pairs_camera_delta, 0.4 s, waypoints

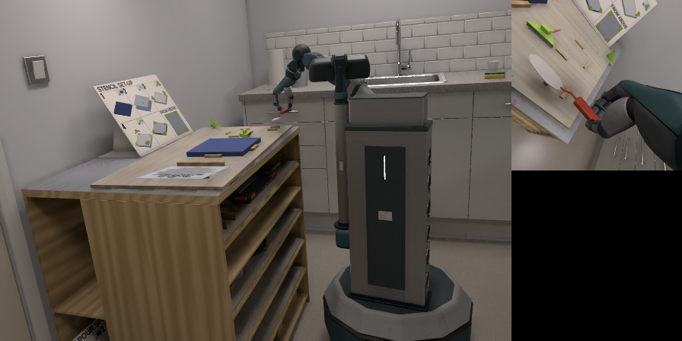R 129 -259 1906, 26 90 34, -90 11 41, 13, tips 16 35 123, 21 64 125, 5 63 125. Base. Camera 1227, -9 -96 -28

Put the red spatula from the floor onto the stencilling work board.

position x=-54 y=+41 z=-54 rotation rx=-1.2 ry=-9.0 rz=-1.9 grip=-13 thumb thumb_x=+2 thumb_y=+15 thumb_z=-5 index index_x=+0 index_y=-11 index_z=-3 middle middle_x=-1 middle_y=-5 middle_z=-2 | base forward=+0 left=+0 turn_left=+0.0
